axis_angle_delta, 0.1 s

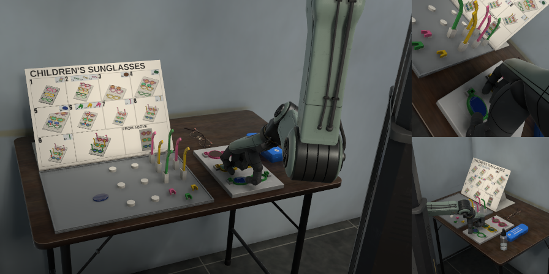R 272 -283 21, 1 0 -100, 91 -41 1, 26, tips 22 25 129, 22 88 130, 8 53 87, -13 50 78. Base. Camera 8 897 722, 27 -86 -43, -94 -33 6

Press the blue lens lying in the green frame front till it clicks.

position: 1.5 -0.7 0.4; rotation: -0.46 -0.89 0.00 2.1; gripper: 2.6; thumb: 0.0 0.0 0.0; index: 0.0 0.0 0.0; middle: 0.0 0.0 0.1; ring: 0.0 -0.1 0.1
base: 0.0 0.0 0.0
